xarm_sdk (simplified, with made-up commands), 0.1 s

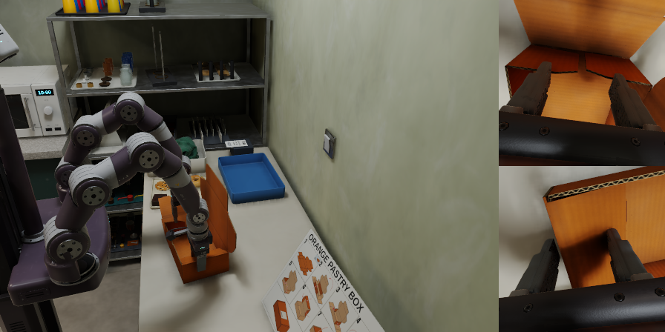R 422 -99 869, -1 11 -99, -9 99 11, 58. L 424 131 892, 0 1 -100, 100 5 0, 70. Base. Camera 246 -1126 1803, 29 83 -48, 95 -32 2
right.set_servo_cartesian([421.9, -99.4, 869.4, 173.7, -0.3, -174.8])
right.set_gripper_position(529)
left.set_servo_cartesian([423.9, 130.8, 892.0, 179.7, -0.3, 93.1])
left.set_gripper_position(635)
base.move(0.0, 0.0, 0.0)

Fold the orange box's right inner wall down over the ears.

right.set_servo_cartesian([420.1, -100.2, 844.2, 178.0, -4.5, -174.5])
right.set_gripper_position(488)
left.set_servo_cartesian([423.3, 131.0, 886.4, 180.1, -0.3, 93.1])
left.set_gripper_position(636)
base.move(-0.1, 0.2, 0.0)
